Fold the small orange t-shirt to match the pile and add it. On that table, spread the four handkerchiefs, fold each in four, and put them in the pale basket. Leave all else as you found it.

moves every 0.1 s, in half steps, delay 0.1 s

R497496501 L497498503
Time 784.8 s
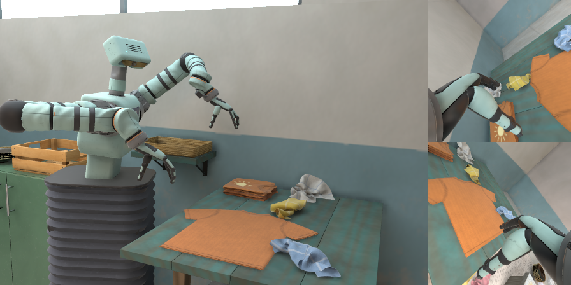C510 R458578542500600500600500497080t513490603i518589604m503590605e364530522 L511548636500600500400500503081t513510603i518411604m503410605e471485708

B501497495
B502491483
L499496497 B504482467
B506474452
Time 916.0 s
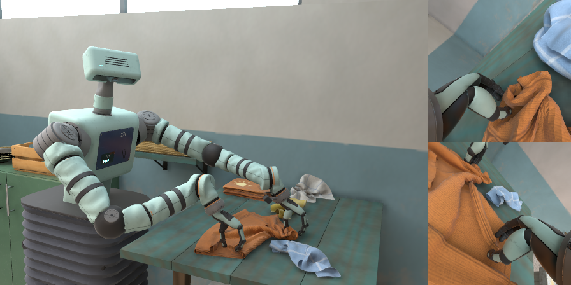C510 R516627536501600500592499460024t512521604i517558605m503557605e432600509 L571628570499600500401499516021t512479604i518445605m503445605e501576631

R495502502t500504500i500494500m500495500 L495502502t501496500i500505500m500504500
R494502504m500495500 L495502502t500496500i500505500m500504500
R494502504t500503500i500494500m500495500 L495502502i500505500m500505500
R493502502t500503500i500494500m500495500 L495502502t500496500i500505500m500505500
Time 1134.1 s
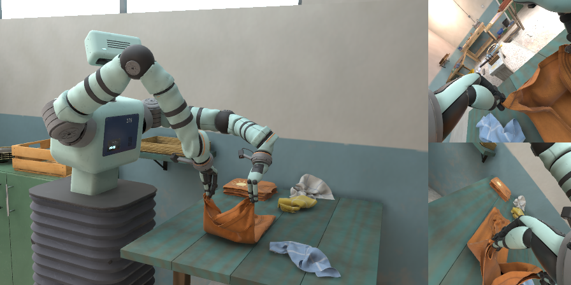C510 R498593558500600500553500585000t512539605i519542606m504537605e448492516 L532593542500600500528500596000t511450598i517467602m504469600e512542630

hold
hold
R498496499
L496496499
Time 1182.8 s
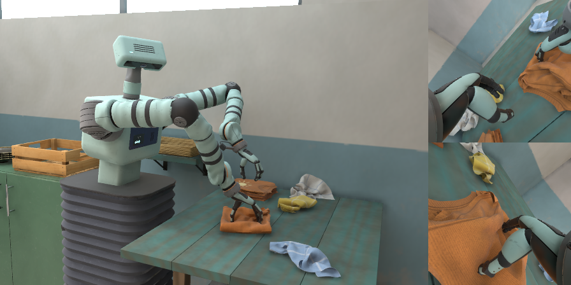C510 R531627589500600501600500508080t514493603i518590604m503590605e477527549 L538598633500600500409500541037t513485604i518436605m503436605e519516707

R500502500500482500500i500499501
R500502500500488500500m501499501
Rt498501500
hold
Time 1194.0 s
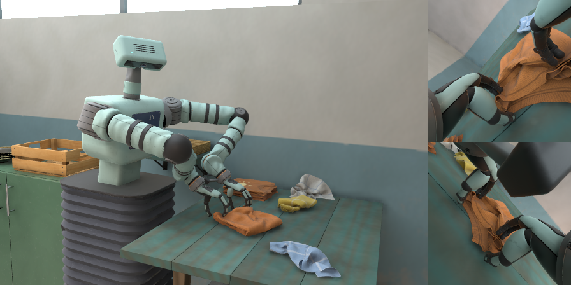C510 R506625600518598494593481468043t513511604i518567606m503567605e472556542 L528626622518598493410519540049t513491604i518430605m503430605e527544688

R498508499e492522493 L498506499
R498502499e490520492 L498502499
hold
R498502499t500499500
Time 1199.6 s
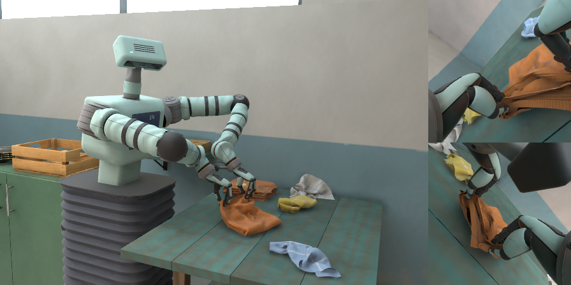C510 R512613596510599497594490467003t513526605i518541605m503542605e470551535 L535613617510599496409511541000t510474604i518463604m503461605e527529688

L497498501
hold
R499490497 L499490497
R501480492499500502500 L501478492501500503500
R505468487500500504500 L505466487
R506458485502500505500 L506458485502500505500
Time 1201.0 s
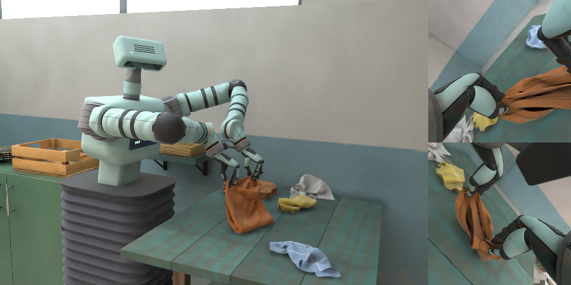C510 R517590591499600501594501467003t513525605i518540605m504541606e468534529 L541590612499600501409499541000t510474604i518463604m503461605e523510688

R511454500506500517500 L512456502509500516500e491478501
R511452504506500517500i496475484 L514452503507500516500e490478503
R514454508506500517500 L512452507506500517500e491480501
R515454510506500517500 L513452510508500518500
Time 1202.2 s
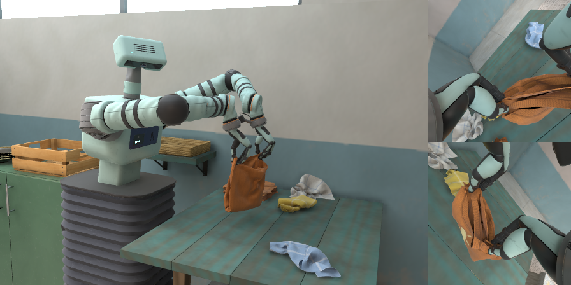C510 R523573593476597509591525468003t513524605i518539605m504541605e470524534 L546573615476597511412474539000t510474604i518463604m503461605e519503690

hold
hold
hold
hold
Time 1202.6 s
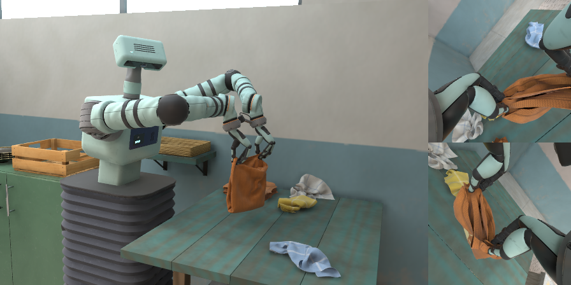C510 R523573593476597509591525468003t513524605i518539605m504541605e470524534 L546573615477597511412474539000t510474604i518463604m503461605e519503690

hold
hold
hold
hold
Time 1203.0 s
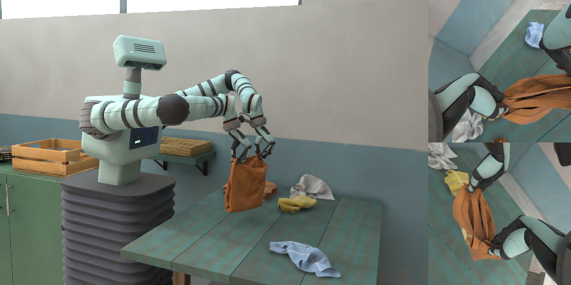C510 R523573593476597509591525468003t513524605i518539605m504541605e470524534 L546573615477597511412474539000t510474604i518463604m503461605e519503690

hold
hold
hold
hold
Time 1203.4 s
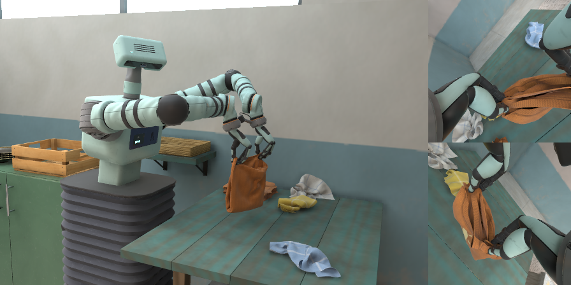C510 R523573593476597509591525468003t513524605i518539605m504541605e470524534 L546573615477597511412474539000t510474604i518463604m503461605e519503690

hold
hold
hold
hold
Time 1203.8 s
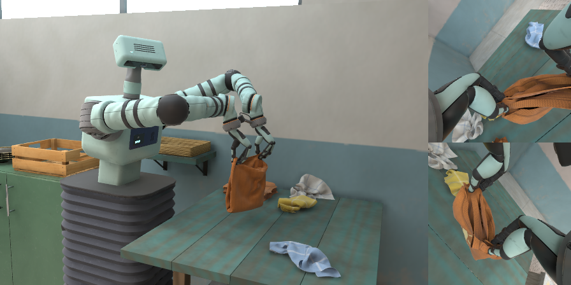C510 R523573593476597509591525468003t513524605i518539605m504541605e470524534 L546573615477597511412474539000t510474604i518463604m503461605e519503690

hold
hold
hold
hold
hold
hold
hold
hold
hold
hold
hold
Lm502515491
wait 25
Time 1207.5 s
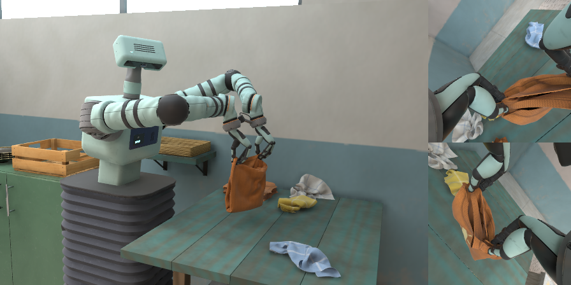C510 R523573593476597509591525468003t513524605i518539604m504541605e470524534 L546573615477597511412474539000t508473604i517464603m503460606e519503690

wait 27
R500496504505500504500 L503496503504500501500
R505494508510500506500 L507494509509500505500
R510494513516502508500 L510494513514502508500
R512492518520502510500 L513492516520504510500
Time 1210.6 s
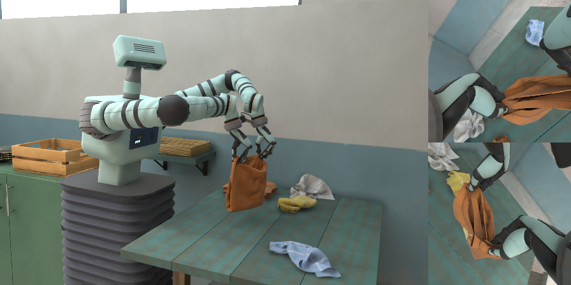C510 R524573595473595514590530469003t513524605i518539604m504541605e471525535 L547573617474595515413470538000t508473604i517464603m503460606e520503688

R514492520522502511500 L515492517521502512500
R514494520523504511500 L516492519521502512500
R514492518523504511500 L516492519522504511500
R512492520522502511500 L514492518522502511500
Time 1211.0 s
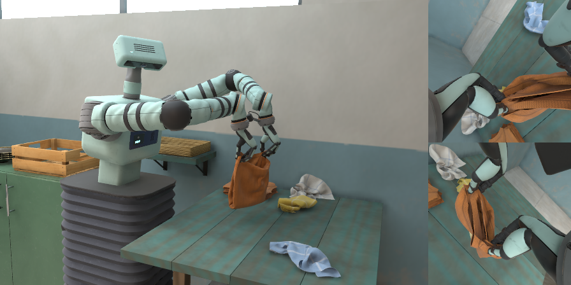C510 R527572600465589530586543473003t513524605i518539604m504541605e472529537 L551572621466589531417456534000t508473604i517464603m503460606e521503683

R512494520522502511500 L514492518522502511500
R514492520522502511500 L516492519522502511500
R514492520522504511500t506545475 L515494517521502512500
R512494520522504511500 L515494517520504510500
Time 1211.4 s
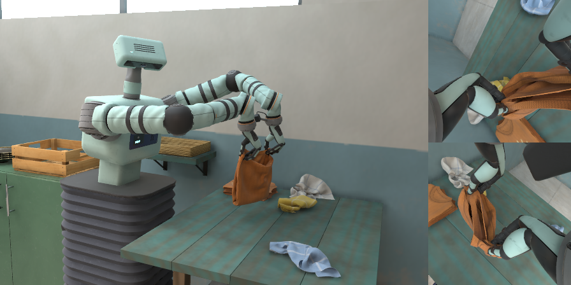C510 R531570605458579545582554480003t513524605i518539604m504540605e474533541 L555570626459579545422444528000t508473604i517464603m503460606e521504676

R509496514519502507500 L511494515516504508500
R506496511513502505500 L506494511512502507500
hold
L497496501503500499500
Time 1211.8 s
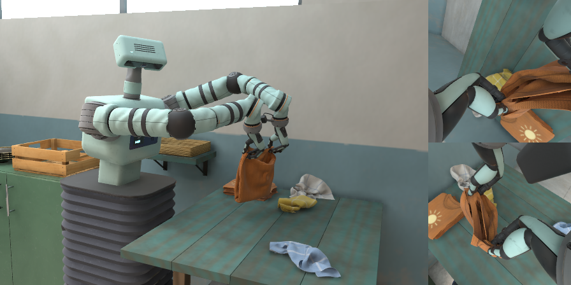C510 R533570608455571555578561485003t513524606i518538604m504540605e475535543 L558570629455571554427436523000t508473604i517464603m503460606e522505672

R496496500
hold
hold
hold
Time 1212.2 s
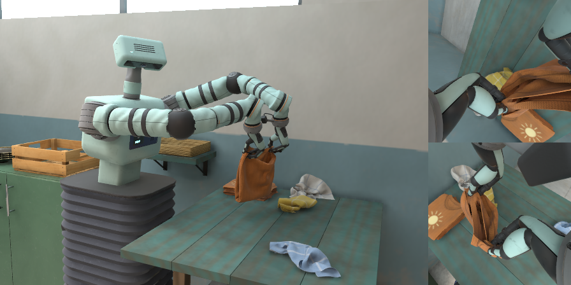C510 R533570609455571555578561485003t513524606i518538604m504540605e475535543 L558570629455571554426436522000t507473604i517465603m503460606e522505672

hold
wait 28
Le500500489
Le494488483
Le488478476
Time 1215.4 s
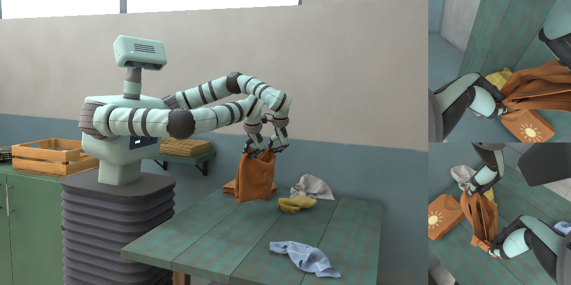C510 R533570609455571555578561485003t513524606i518538604m504540605e475535543 L558570629455571555426436522000t507473604i517465603m503459607e521504671

Le484472470
Le483474467
hold
hold
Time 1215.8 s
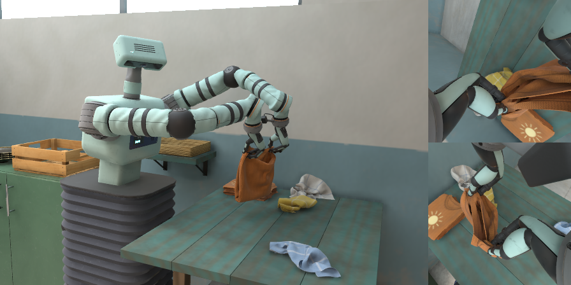C510 R533570609455571555578561485003t513524606i518538604m504540605e475535543 L558570629455571555426436522000t507473604i517465603m503459607e517498666

hold
hold
hold
B500501502
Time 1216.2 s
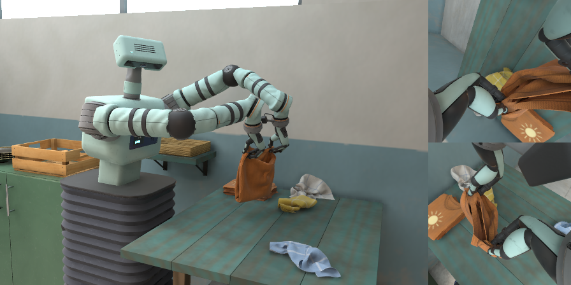C510 R533570609455571555578561485003t513524606i518538604m504540605e475535543 L558570629455571554426436522000t507473604i517465603m503459607e517498666

B497504511
B493508525
B489512539
B485516552
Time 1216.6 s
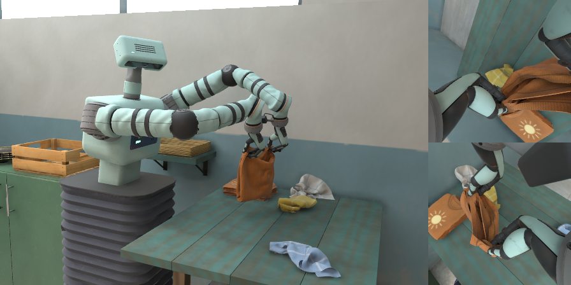C510 R534570617452570553579561490003t513524606i518538604m504540605e480535552 L557570639452570552425436518000t507473604i517465603m503459607e513498678

B482519562
B481520567
B480520569
B481520566
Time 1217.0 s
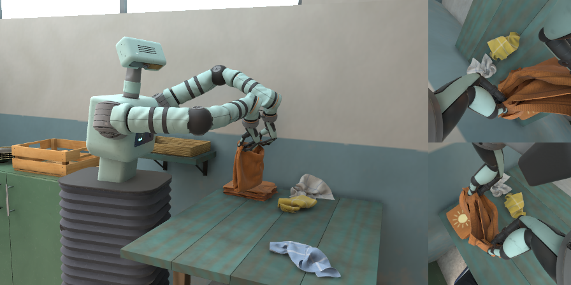C510 R529570653443571542579561504002t514524606i518538604m504540605e490535578 L548570679443571542423436503000t507473604i517465603m503459607e497498709

B483519561
B486516551
B489512539
B493507524
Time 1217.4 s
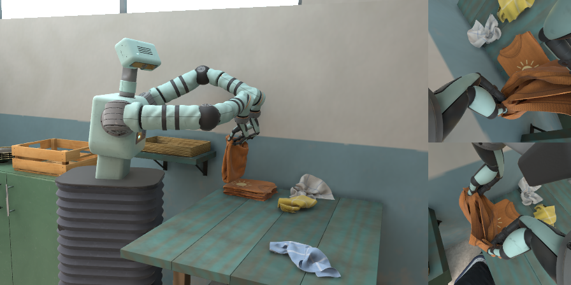C510 R520570683437571531577561518002t514524606i518538604m504539605e494535600 L534570712437571531424436490000t507473604i517465603m503459607e481498730

B497503510
hold
hold
hold
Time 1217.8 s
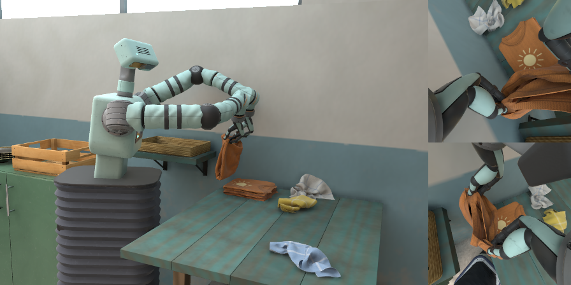C510 R518570687436571530576561521002t514524606i518538604m504539605e494535602 L531570716436571529424436487000t507473604i517465603m503459607e479498732

hold
hold
hold
hold
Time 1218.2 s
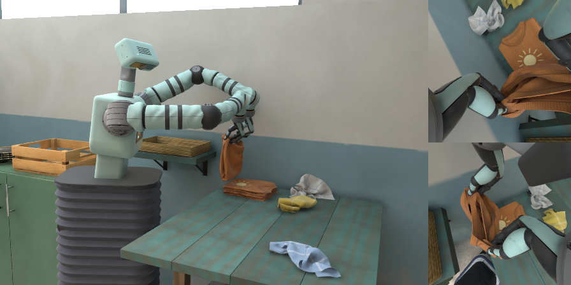C510 R518570687436571529577561521002t514524606i518538604m504539605e494535602 L531570716436571529424436488000t507473604i517465603m503459607e478498732

hold
hold
hold
hold
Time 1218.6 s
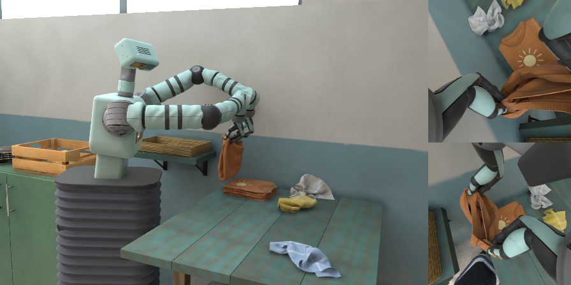C510 R518570687436571530577561521002t514524606i518538604m504539605e494535602 L531570716436571529424436488000t506473604i517465603m503459607e478498732

hold
hold
hold
hold
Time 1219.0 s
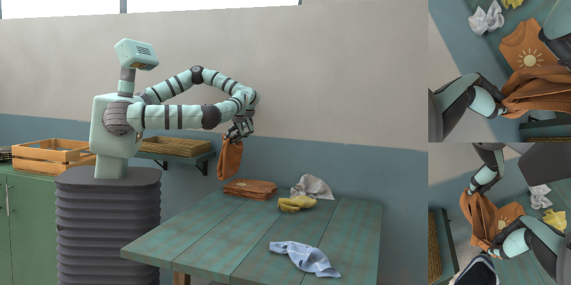C510 R518570687436571530577561521002t514524606i518538604m504539605e494535602 L531570716436571529424436488000t506473604i517465603m503459607e478498732

hold
hold
hold
hold
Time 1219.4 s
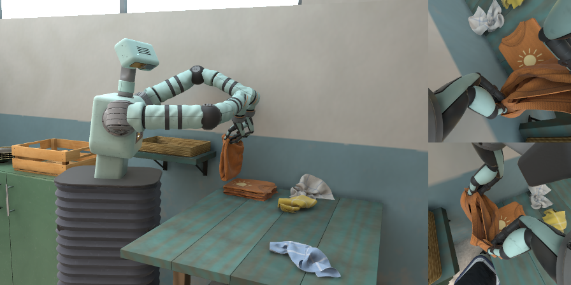C510 R518570687436571530577561521002t514524606i518538604m504539605e494535602 L531570716436571529424436488000t506473604i517465603m503459607e478498732

hold
hold
hold
hold
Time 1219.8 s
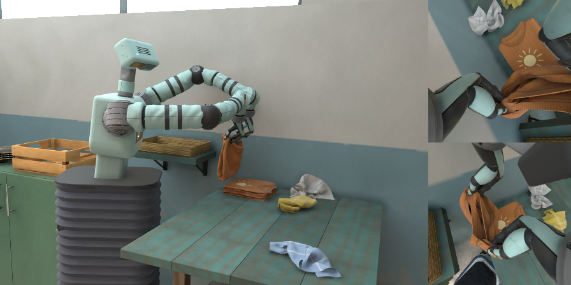C510 R518570687436571530577561521002t514524606i518538604m504539605e494535602 L531570716436571529424436488000t506473604i517465603m503459607e478498732

hold
hold
hold
hold
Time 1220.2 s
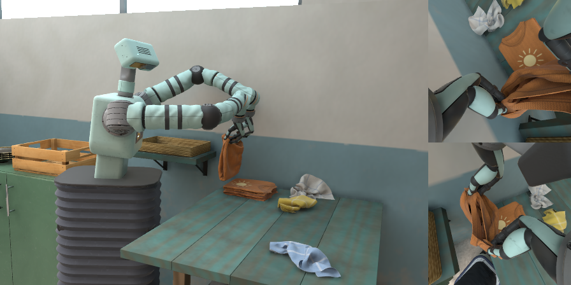C510 R518570687436571530577561521002t514524606i518538604m504539605e494535602 L531570716436571529424436488000t506473604i517465603m503459607e478498732

hold
hold
hold
hold
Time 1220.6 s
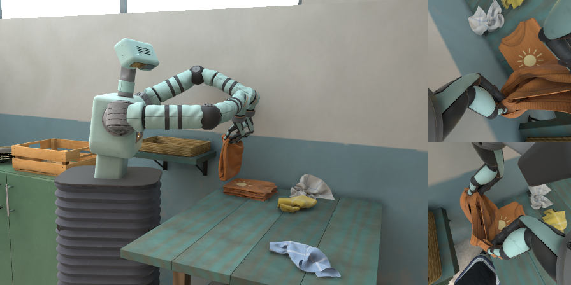C510 R518570687436571530577561521002t514524606i518538604m504539605e494535602 L531570716436571529424436488000t506473604i517465603m503459607e478498732

hold
hold
hold
hold
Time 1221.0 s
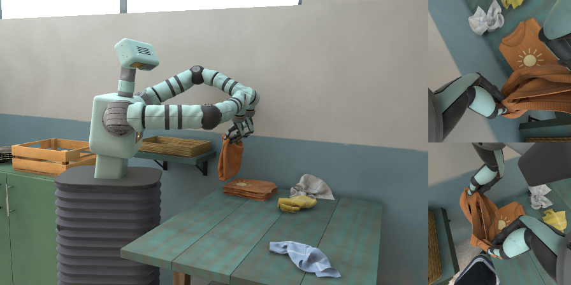C510 R518570687436571530577561521002t514524606i518538604m504539605e494535602 L531570716436571529424436488000t506473604i517465603m503459607e478498732

hold
hold
hold
hold
hold
hold
hold
hold
hold
hold
hold
hold
hold
Li496520486
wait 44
R498504499 L497504501
R497512501 L497512503e508518507
R499520504 L499520504e511530515
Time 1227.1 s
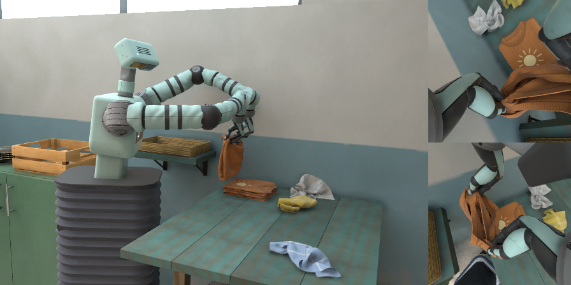C510 R518571687436571530577561521002t514524606i518538604m504539605e494536603 L531571716436571529424436488000t505472603i517465603m503458607e479499733

R500526506500498500500 L500526504e513536516
R500524504 L500526506e513532511
R499520502 L499520504498498499500e510524506
R497516501 L497514501e510524506
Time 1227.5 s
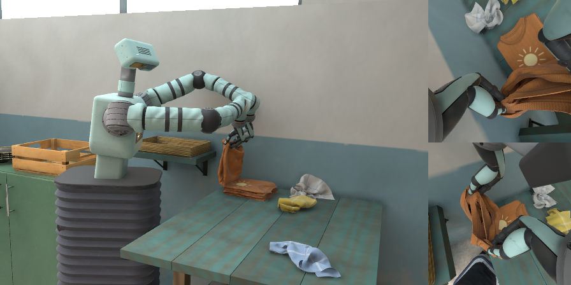C510 R519576689435571529576561521002t514524606i518538604m504539605e494539604 L532577718436571529424436487000t505472603i517465603m503458607e480505736

R498512499 L498512499e509524505
R506506496499500497500 L504506495e506520500
R512504492497500497500 L512504492499500497500e511522494
R520500486498500495500 L521500489498500495500
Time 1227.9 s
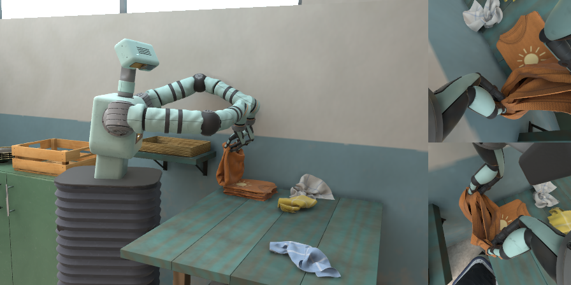C510 R520580688436571528577561521002t514524606i518538604m504539605e494541605 L533579717436571528424437487000t505472603i517465603m503458607e482508737

R527500485 L527500487
R530500484500500496500 L528500483498500495500
R530502484498500495500 L528502483498500495500
R527504485498500495500 L527504485498500495500
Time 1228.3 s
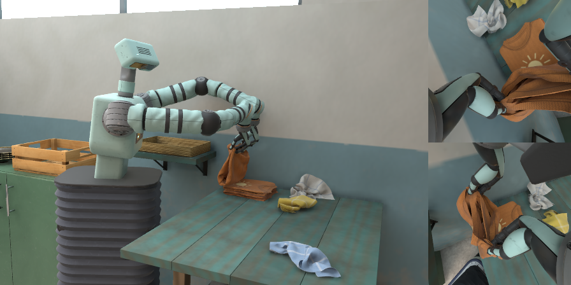C510 R527581685438574527579558520002t514524606i518539604m504539605e494541606 L539581714438574527422439488000t505472603i517465603m503458607e485513732

R523506485498498493500 L525508486498500493500
R521510485497500492500 L522510487497500490500
R521514485497500492500 L520512486497502492500
R515512489498500495500i496476484 L515512489498500495500
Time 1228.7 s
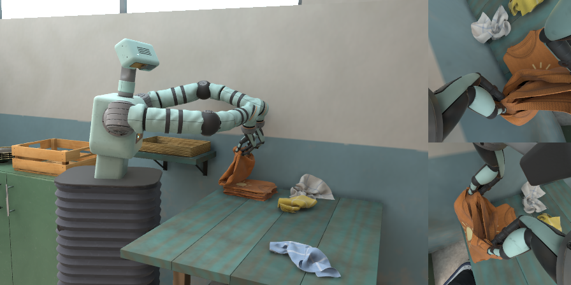C510 R533583682442577526581555519002t514524606i518539604m504539605e494542606 L546583712442577525419442489000t505472603i517465603m503458607e487517728

R512508492 L510508491500500496500
R505502493499500497500 L504500495
L499498497499500497500
hold
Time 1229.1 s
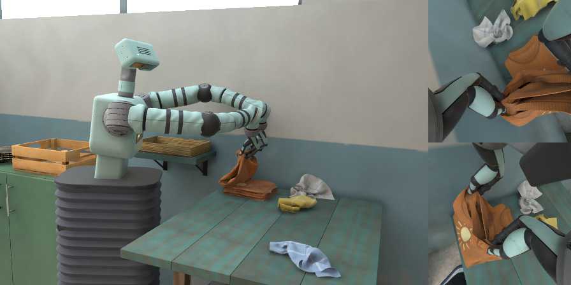C510 R536585681443579525582554518002t514524606i518539604m504539605e494542607 L548585710443578525418444490000t505472603i517465603m503458608e488519727

hold
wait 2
L496496499
hold
L496494500
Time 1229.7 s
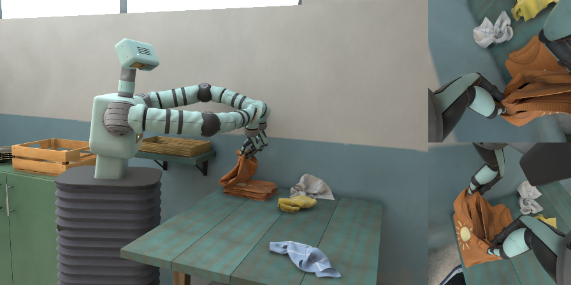C510 R535585681443579525582554518002t514524606i518539604m504539605e494542607 L548585710444579525418444490000t505472603i517465603m503458608e488518727

hold
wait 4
L496498499
R501502496499500497500 L501502496499500497500
R507506492498500495500 L507506494
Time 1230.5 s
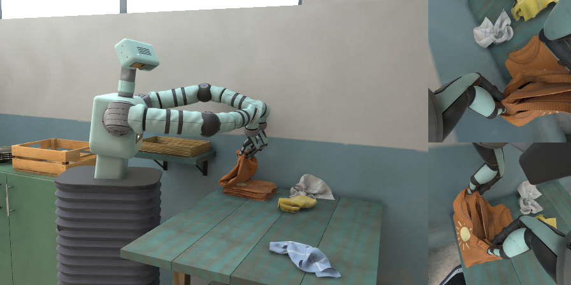C510 R536585681444579525583553518002t514524606i518539604m504539605e494542607 L548585710444579524417445490000t505472603i517465603m503458608e488519727

R513512490498500493500 L513510490498500493500
R518516488497500492500 L518516488495500490500
R518518486495500490500 L518518488495500490500
R518520488495500490500 L517518489495500490500
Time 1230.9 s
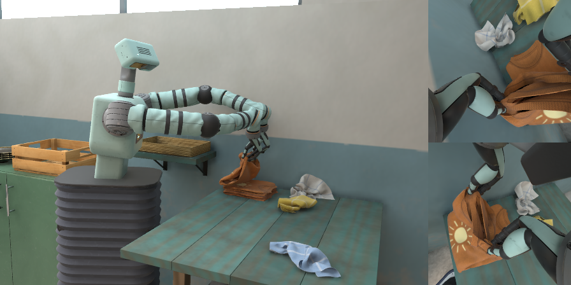C510 R540589679448582523585549517002t514524606i518539604m504539605e494544607 L552589708448582522415449491000t505472603i517465603m503458608e489522725

R515520489497500490500 L516520487495502490500
R515520489497500490500 L515520489495500490500
R516520487495500490500 L515522489495500490500
R516522487495500490500 L515522489495500490500
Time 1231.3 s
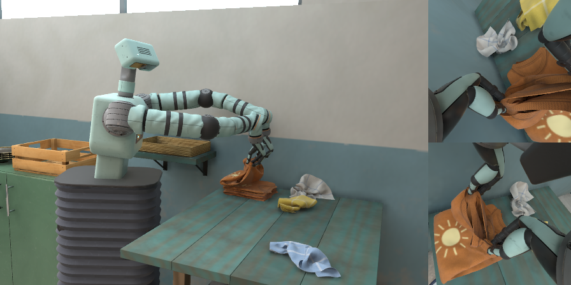C510 R544595676454586520589543516002t514524606i518539604m504539605e493546607 L557594705454587520411455493000t505472603i517465603m503458608e490527723

R515522489495500490500 L515522489497500490500
R513524488495500490500 L513524490495500490500m502518488
R513524488495500490500 L513524490496500488500
R513524490495500490500 L512524492496500488500
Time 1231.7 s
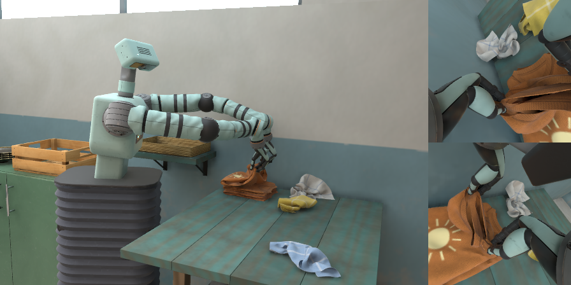C510 R549601674461590517592537514002t515524606i518539605m504540605e493549608 L561601703460590517408461494000t505471603i517465603m503458608e491531721

R511524489495500490500 L510524491495500490500
R511524489495500490500 L510522491495500490500
R510522491497500490500 L510522491497500490500
R507520492497500490500 L507522492497500492500
